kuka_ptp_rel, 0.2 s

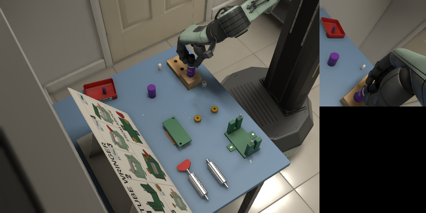R joints -33 12 97 -39 -108 83, 541 151 122, 0 0 -100, 46 -89 0, 18, tips 19 36 148, 31 72 149, 9 75 149, -13 52 67. Torso joints 832. Base. Camera 900 868 1036, -17 -53 -83, -93 37 -4

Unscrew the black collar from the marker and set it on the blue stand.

PTP_REL {A1 -0.04, A2 0.16, A3 -0.38, A4 -0.08, A5 0.11, A6 0.24}
GRIP(2.7)
SET_thumb({thumb_x 0.6, thumb_y -4.0, thumb_z 2.5})
SET_index({index_x -0.1, index_y 1.7, index_z 0.9})
SET_middle({middle_x -0.1, middle_y 1.9, middle_z 0.9})
